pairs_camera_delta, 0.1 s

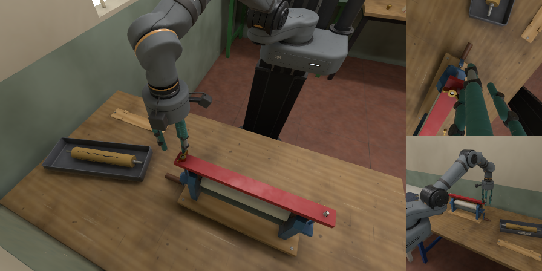R -80 23 567, 1 61 79, -74 -53 41, 56. Base. Camera 690, -2 -60 -80

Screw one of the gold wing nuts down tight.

position x=+16 y=+14 z=-10 rotation rx=+0.2 ry=-1.0 rz=-2.4 grip=-1 | base forward=+0 left=+0 turn_left=+0.0
